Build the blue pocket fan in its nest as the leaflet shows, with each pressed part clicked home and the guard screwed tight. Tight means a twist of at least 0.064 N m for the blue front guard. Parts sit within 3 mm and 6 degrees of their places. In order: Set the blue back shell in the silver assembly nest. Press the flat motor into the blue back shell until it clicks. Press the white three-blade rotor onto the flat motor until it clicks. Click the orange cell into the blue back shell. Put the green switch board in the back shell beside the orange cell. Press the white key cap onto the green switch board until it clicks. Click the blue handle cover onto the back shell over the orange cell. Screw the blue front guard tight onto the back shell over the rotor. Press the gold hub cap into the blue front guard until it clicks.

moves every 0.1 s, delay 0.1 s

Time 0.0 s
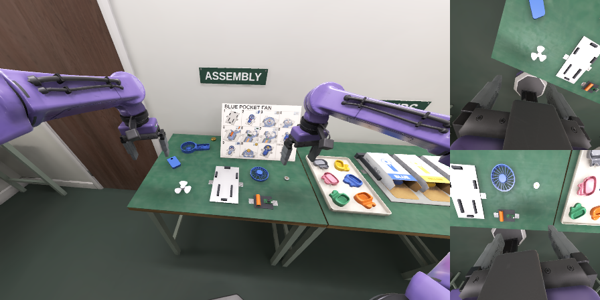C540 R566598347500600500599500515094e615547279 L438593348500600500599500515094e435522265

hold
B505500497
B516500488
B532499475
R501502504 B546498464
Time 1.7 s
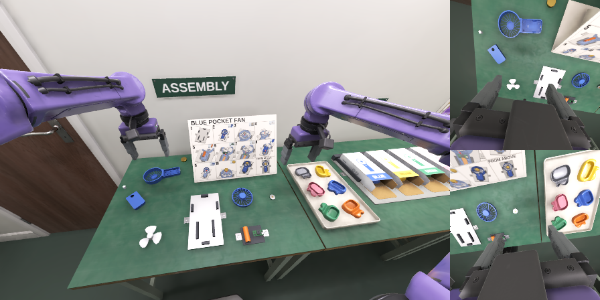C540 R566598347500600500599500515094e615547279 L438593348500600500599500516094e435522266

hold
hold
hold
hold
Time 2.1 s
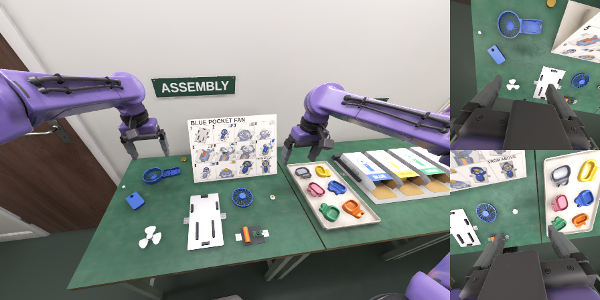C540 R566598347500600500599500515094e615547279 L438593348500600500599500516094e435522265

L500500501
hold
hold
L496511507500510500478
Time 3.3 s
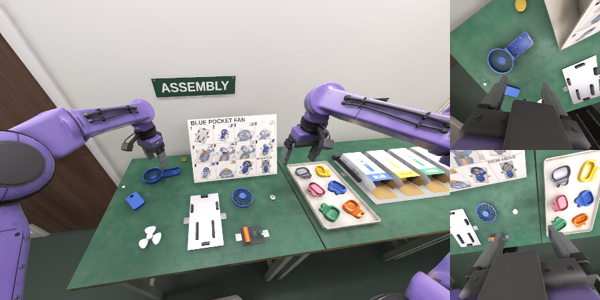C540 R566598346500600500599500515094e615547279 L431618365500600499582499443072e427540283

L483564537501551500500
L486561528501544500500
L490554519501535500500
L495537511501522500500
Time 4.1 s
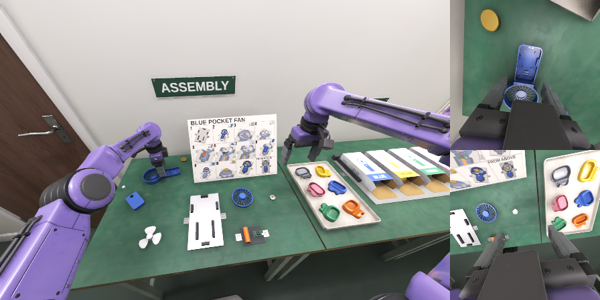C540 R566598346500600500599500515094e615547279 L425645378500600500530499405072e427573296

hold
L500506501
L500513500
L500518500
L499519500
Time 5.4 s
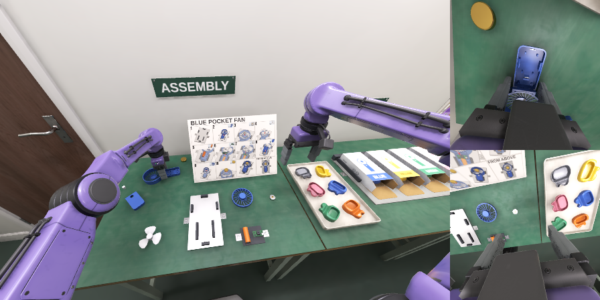C540 R566598346500600500599500515094e615547279 L425651378500600500530500405047e427577296

hold
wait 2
R496513499500498500460 L501486498500503500500
R492528498500496500460 L504472495500508500500
R487547497500493500465 L514461485500518500500
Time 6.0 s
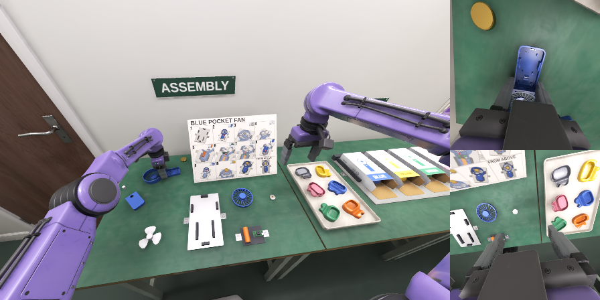C540 R565599346500600500599500516083e615547279 L425651378500600500529500404045e427577296

R483559496500491500500e502519514 L526459473500529500500
R481568495500490500500 L538469460500536500500
R480571495501489500500 L546480451500541500500
R482573496501489501500 L551491446500542500500e490450474
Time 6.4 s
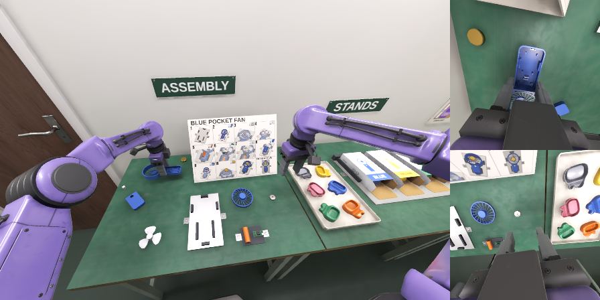C540 R561615346501600499597500524048e615552283 L431640372500600500505500400045e424559292

R483572496501489501500 L553496445500543500500e492461477
R487566497500491501500 L553499444499543500500
R492556498500493501500 L553500445499543500500
R496537499 L553500444499543500500
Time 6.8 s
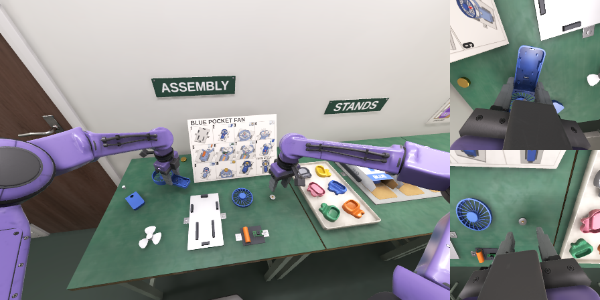C540 R556637344500600500594500534048e614557289 L446637356500600501462501408045e421545285

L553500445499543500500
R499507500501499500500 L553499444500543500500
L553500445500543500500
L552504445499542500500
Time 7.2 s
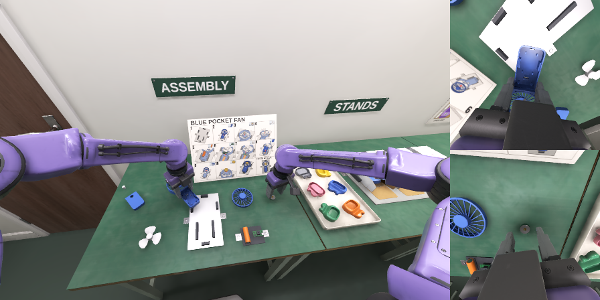C540 R555646344500600500593500538048e612560292 L462637339499600500425500434045e422538280

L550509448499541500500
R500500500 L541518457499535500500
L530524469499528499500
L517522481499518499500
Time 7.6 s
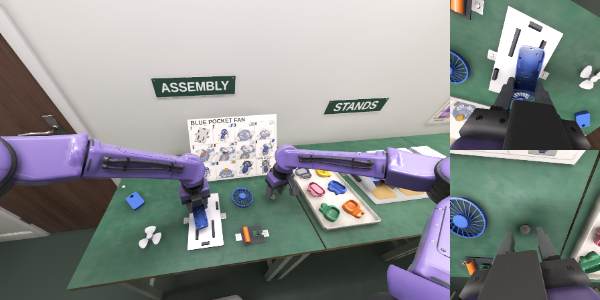C540 R554646344500600500592500538048e612560292 L478639323499600501404499472045e425536279

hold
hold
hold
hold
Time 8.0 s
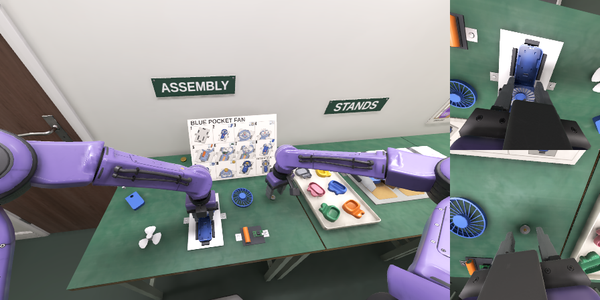C540 R555646344500600500592500538048e612560291 L482645318500600500401500488044e427538281

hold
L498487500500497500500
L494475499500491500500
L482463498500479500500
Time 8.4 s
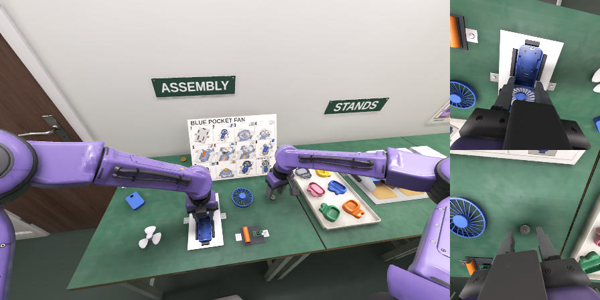C540 R554646344500600500592500538048e612560292 L482644318500600500401500487044e427538281

L468460495500467500528
L452468493500458500500
L440479492500453500500
L433490491500451500500
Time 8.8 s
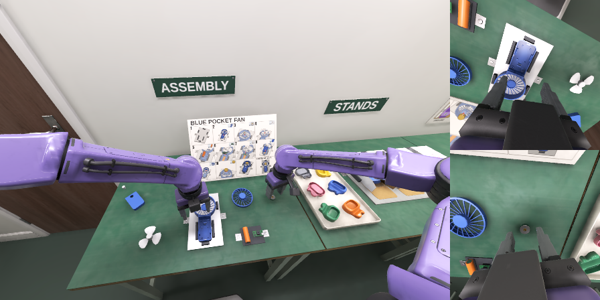C540 R554646344500600500592500538048e612560292 L474633317500600500408500461072e422530273

L431496491499450500500
L430499490499450500500
L430500490499450500500
L429501490500451501500
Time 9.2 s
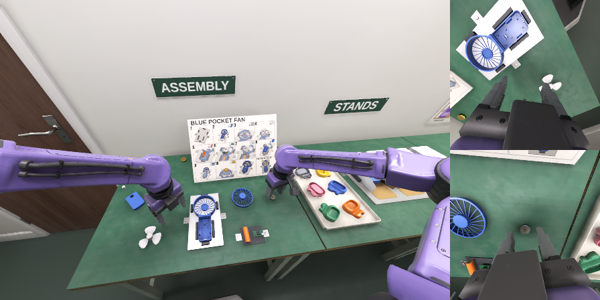C540 R555646344500600500592500538048e612560292 L454631315501600500440501420072e414525261

L429501490500451501500
L429501491500451501500
L430500491500452500500
L437500492499458501500
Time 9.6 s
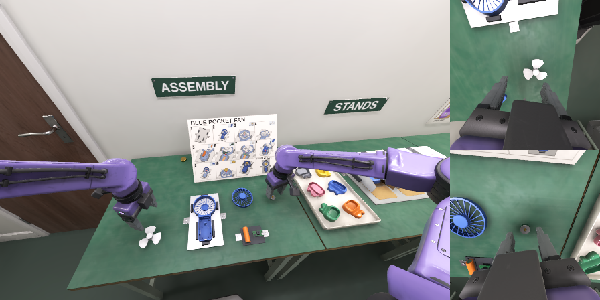C540 R555646344500600500592500538048e612560292 L433631312501600500488501401072e410522252

L447500493500468501500
L464500495499480501500
hold
hold
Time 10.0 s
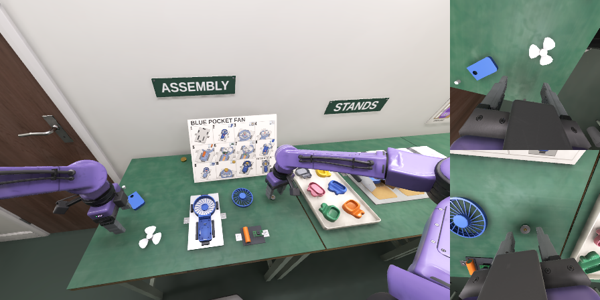C540 R555646344500600500592500538048e612560292 L416631310501600500526500403072e408521247

hold
hold
hold
R500506500
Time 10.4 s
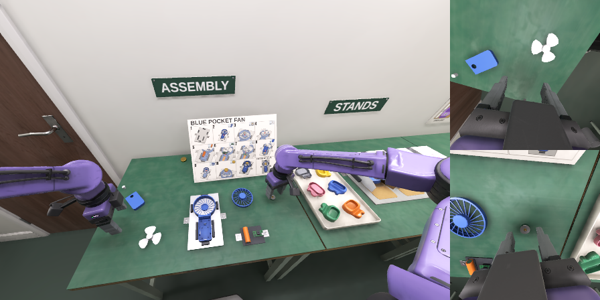C540 R554646344500600500592500538048e612560292 L414631309500600500529500404072e408521246

R500512500
R501517499
R501518499
R500514499
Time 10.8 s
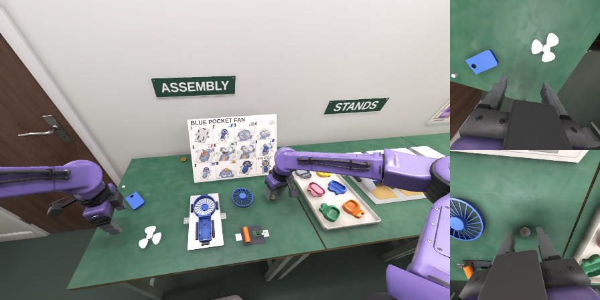C540 R555649344500600500592500538048e612561292 L413631309500600500529500404072e408521246

R500508500
R500504500
hold
hold
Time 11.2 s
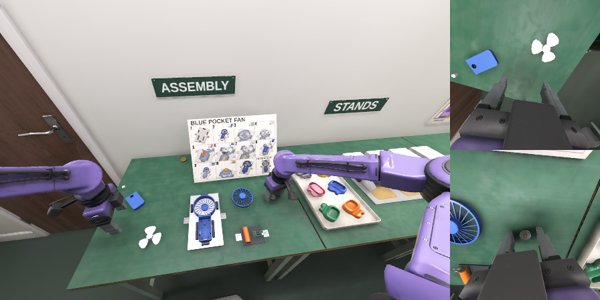C540 R555652344500600500592500538048e611561293 L413631309500600500529500404072e408521246

R500500500500500500460
R500500500500500500460
R500500500500500500460
R500500500500500500477
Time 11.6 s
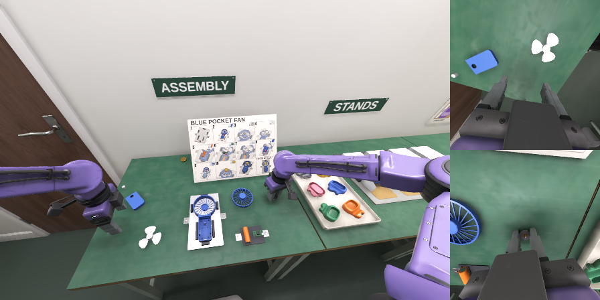C540 R555652344500600500592500538022e611562293 L413631309500600500529500404072e408521246

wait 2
R499487500 L510503497501489500473
R495474499 L521507494501477500500
R484461497e496485497 L533511491500464500500
R470457495e488480502 L541514489500456500500
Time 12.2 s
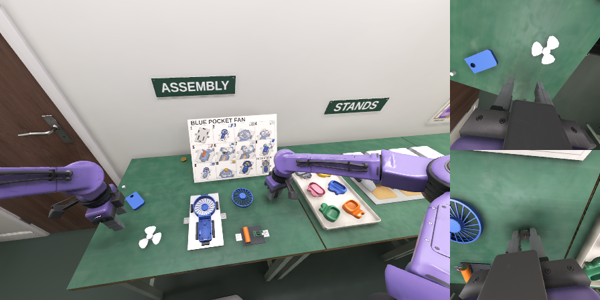C540 R554650344500600500592500538022e612560293 L416632309500600500537500407045e411520247

R454464492e475478512 L543519488500452500500
R441476491e464478520 L541525489500451500500
R434488489e455480524 L532530491500457499500
R430495488e451484525 L522531494500466499500
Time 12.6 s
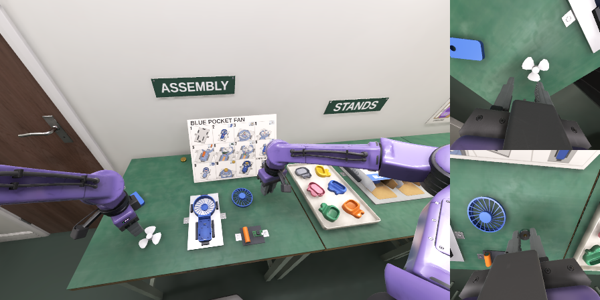C540 R543638342500600500592500538022e605554295 L428637306499600500576501435045e425517253

R430499488e448488524 L512523496500479499500
R429499488e445491523 L505513498500489500500
R429500488e444493520 L502505499
R429500487e442496518
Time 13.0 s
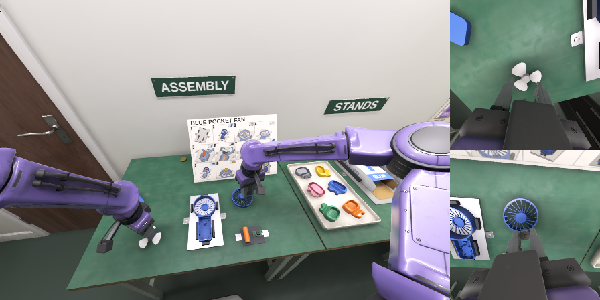C540 R522637339501600500592499538022e590549302 L434645304500600500592500460045e433518259

R429501488e441499515
R429502488e440502512
R430507488e439507510
R434514489e441512508
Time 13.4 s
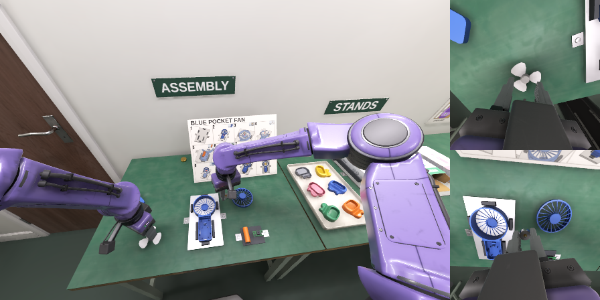C540 R500637335501600500592499538022e571548308 L434645304500600500592500461045e434519260

R448524491e452517507
R465530494e466519507
R482525498
hold
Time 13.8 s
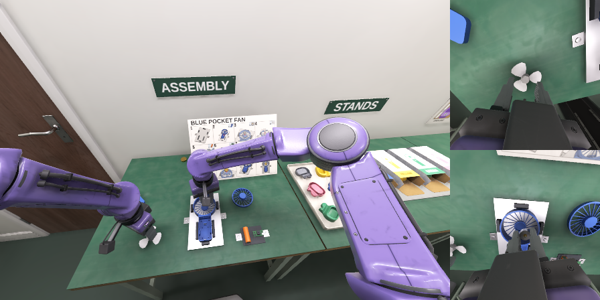C540 R483643332501600500592499538022e556552310 L434645304500600500592500461045e434519260

hold
R500502500
hold
hold
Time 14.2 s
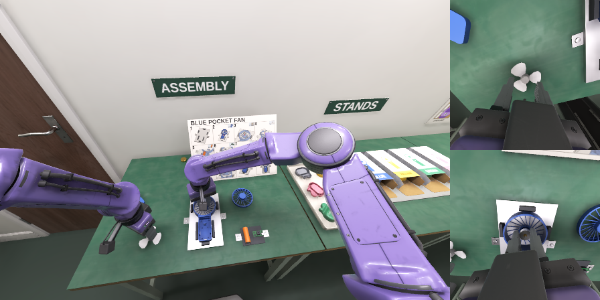C540 R481647332500600500592500538022e553555311 L434645304500600500592500461045e433519260

R500502500
R501503499
R501506499
R501508499
R500510500
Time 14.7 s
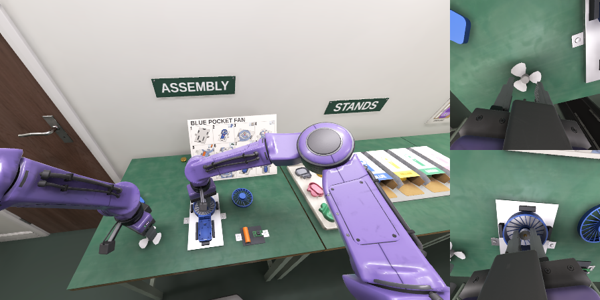C540 R481648332500600500592500538022e553555311 L434645304500600500592500461045e433519260

R500509500
R500506500
R500504500
hold
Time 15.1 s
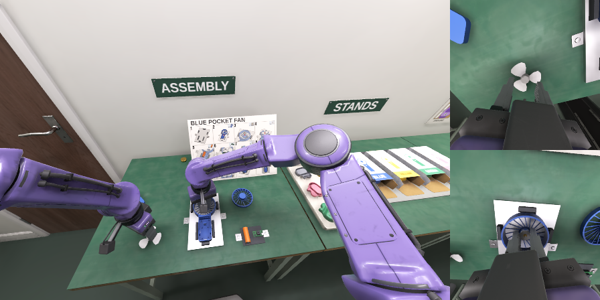C540 R481650332500600500592500538022e552556312 L434645304500600500592500461045e433519260

hold
R500504500499500500512
hold
hold
hold
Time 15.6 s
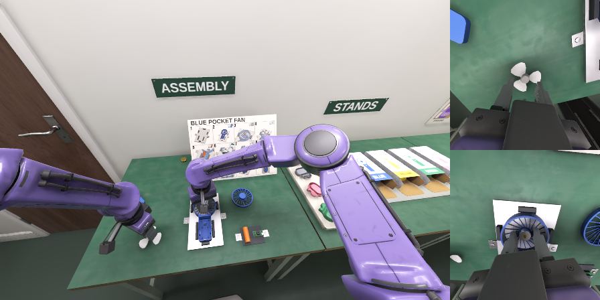C540 R481651332500600500592500538034e552557312 L434645304500600500592500461045e433519260

R500496499
R500491499
R500489500
hold
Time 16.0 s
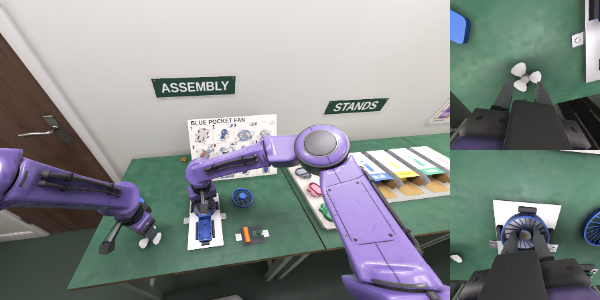C540 R481650332500600500592500538034e553556312 L434645304500600500592500461045e433519260

R500495501
R500498500
hold
hold
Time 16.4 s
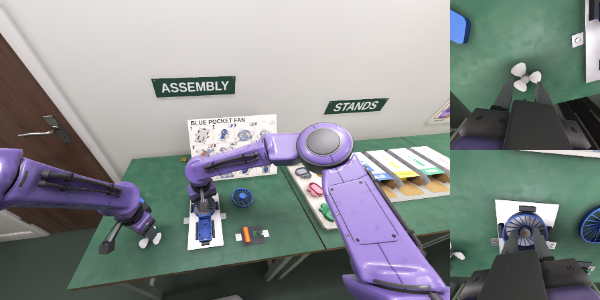C540 R481648332500600500592500538034e553555311 L434645304500600500592500461045e433519260

R500500500500500500478
hold
hold
hold
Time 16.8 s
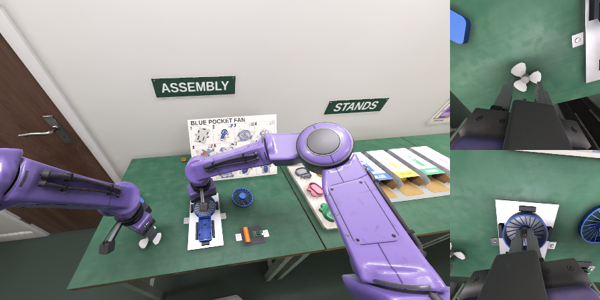C540 R481648332500600500592500538012e553555311 L434645304500600500592500461045e433519260

R500504500
R500510500
R500515500
R500517500
R500519500e497511503
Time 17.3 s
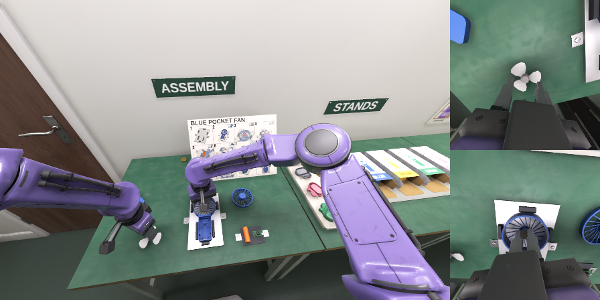C540 R481649332500600500593500538013e552556312 L434645304500600500592500461045e433519260

Re498511503
hold
hold
hold
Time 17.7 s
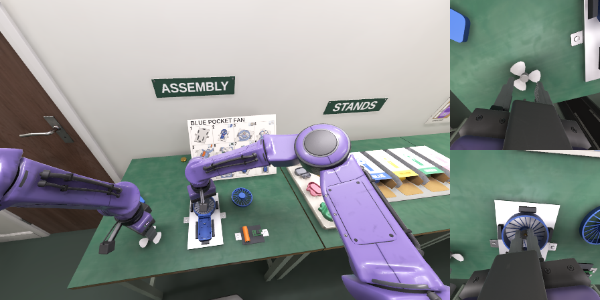C540 R480649333500600501593500538013e552556313 L434645305500600501592501461045e433519261

R501505500 L499506503
R503490498499497499500 L499510503
R513474491499485499500e522485496 L499514503
R526460482500470500500e540481495 L500514501
R542460471500457501500e558483494 L501512499
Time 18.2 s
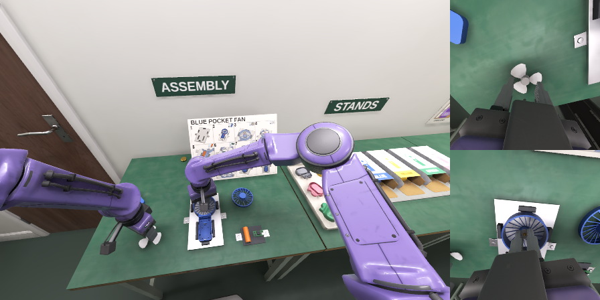C540 R482647331501600500591500541012e554554310 L434647304500600500592500461045e434519261

R554473463500449501540e567491493 L501510498
R561487460500446500540e571500491 L501508500
R564496458500444499538e572508488
R565501457500444499500e572514484 L500503501
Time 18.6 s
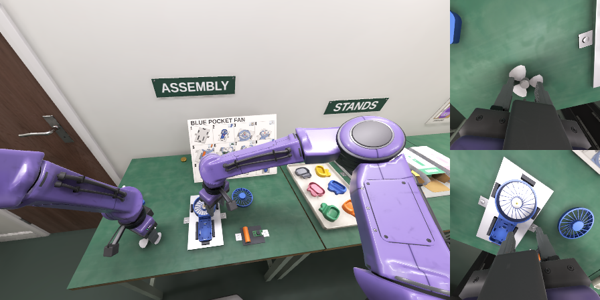C540 R496638322499600500562500579052e572551309 L434651304500600500592500461045e433522265

R563505457500445499500e569519481 L500501499500500500460
R553513463500452500500 L500500499500500500460
R540520472500462499500 L500500500500500500472
R524518483500476499500
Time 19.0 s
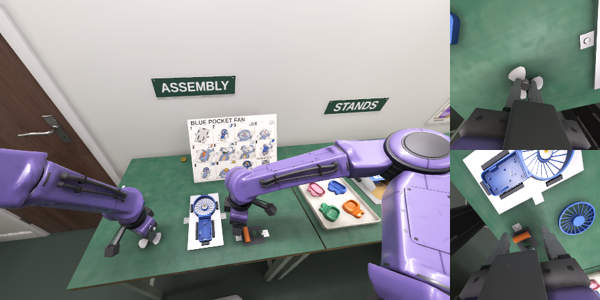C540 R515639309499600500509500600068e594556304 L434651304500600500592500461019e433522265

R512512491
R505505496
hold
hold
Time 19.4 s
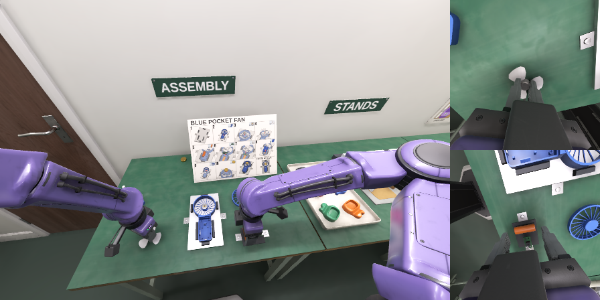C540 R521643305500600500488500599068e600559302 L434651304500600500592500461019e433522265

hold
L501488500
L504476502500499500500
L514463508500496500500
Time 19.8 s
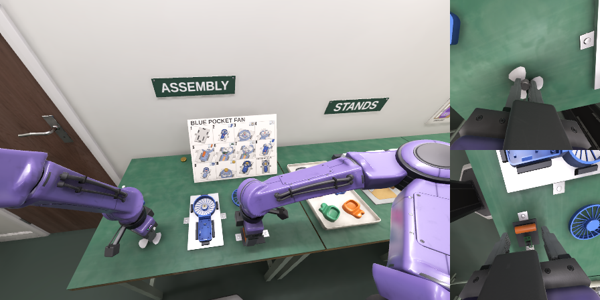C540 R521643305500600500488500599068e600559302 L434651304500600500592500461019e433522265

L527459515500493500500
L540467523500492500500
L550478530500491499500
L556490533500491499500
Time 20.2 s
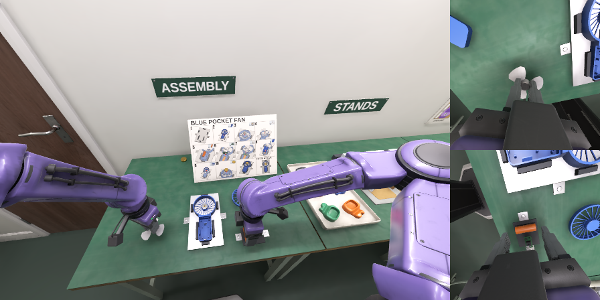C540 R521643305500600500488500599068e600559302 L440640308499600500594501466019e438517258

L559496535500490499500
L560499535500490499500e529516522
L561500534500490499500e520518525
L561503534500491499500e511521529
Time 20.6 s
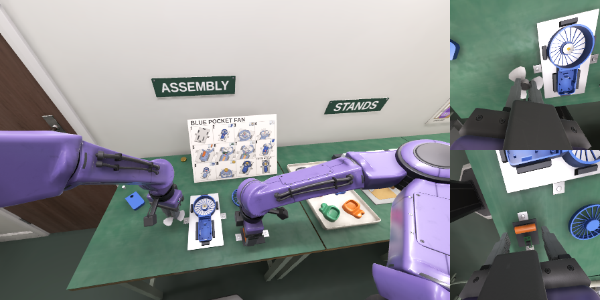C540 R521643305500600500488500599068e600559302 L457637318500600500597500476019e448520262

L558507533500491499500e506525532
L548514528501492500500e504526531
L536519521501494500500e502525528
L521517513
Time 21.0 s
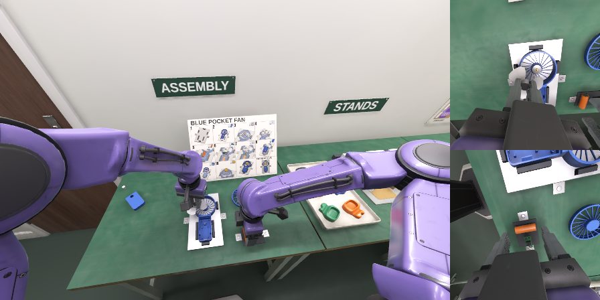C540 R521643305500600500488500599068e600559302 L475639328500600499599500486019e451527271

L510511506501498499500
hold
L501501500
L500500500
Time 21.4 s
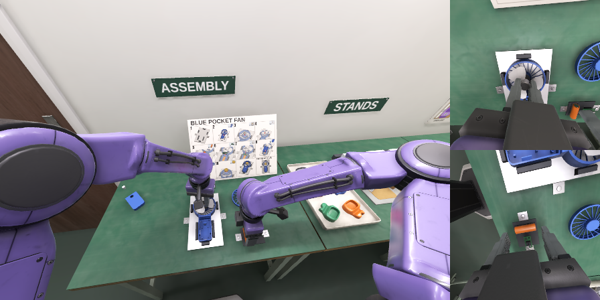C540 R521643305500600500488500599068e600559302 L481643332500600500599500489019e452532276

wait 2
L500501500
L500503500
L500506500
L500508500
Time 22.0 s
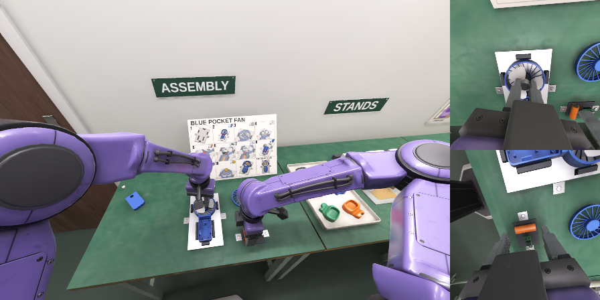C540 R521643305500600500488500599068e600560302 L481643332500600500599500489019e452532276

L500509500
L500509500
hold
hold
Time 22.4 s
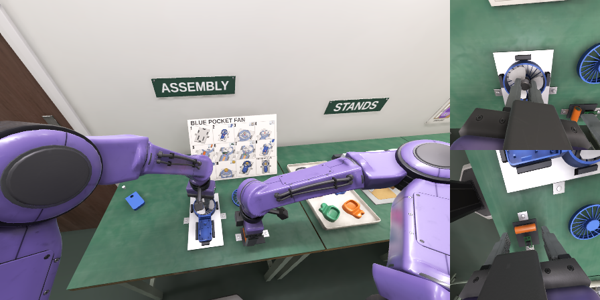C540 R521643305500600500488500599068e600559302 L481646332500600500599500489019e452533277

L500502500
hold
hold
L500502500500500500512
hold
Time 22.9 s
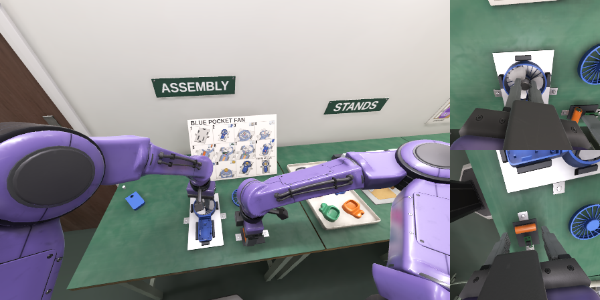C540 R521643305500600500488500599068e600560302 L481646332500600500599500489019e452534278

hold
hold
L500498500
L500492500
L500489500
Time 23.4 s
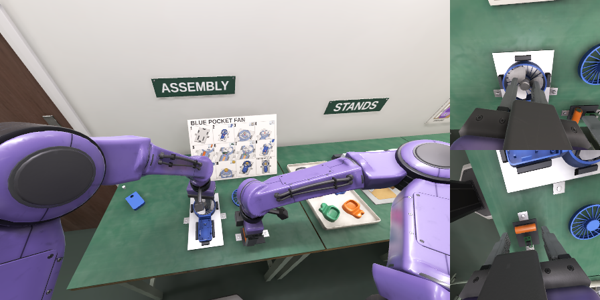C540 R521643305500600500488500599068e600560302 L481646332500600500599500489031e453534278

hold
hold
hold
hold
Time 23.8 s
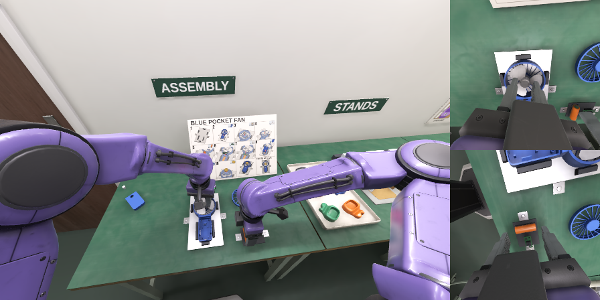C540 R521643305500600500488500599068e600560302 L481644332500600500599500489031e452532277

L500500500500500500469
hold
hold
hold
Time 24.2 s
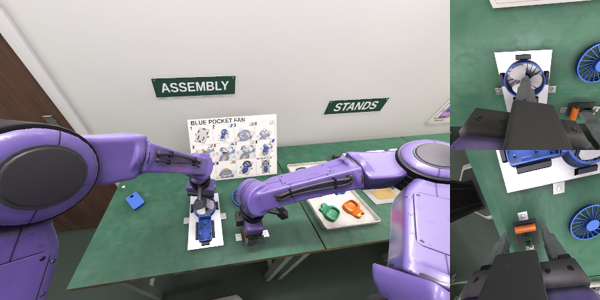C540 R521643305500600500488500599068e600559302 L481644332500600500599500489000e452532277

L500503500
L500509500
L500515500
L500517500
L499519500e499511509
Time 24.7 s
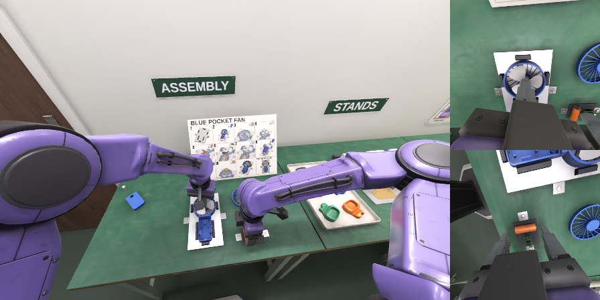C540 R521643305500600500488500599068e600560302 L481645332500600500599500489000e452533277

Le498510508
hold
hold
hold
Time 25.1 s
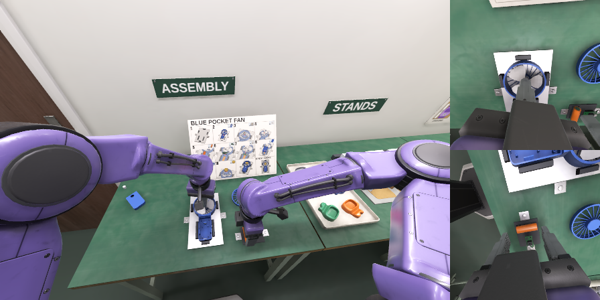C540 R521643305500600501488499599068e599560303 L481645333500600501599500489000e451534279

hold
R500505504 L500504500
R500510504 L498489499
R501514504499499500500 L489471496
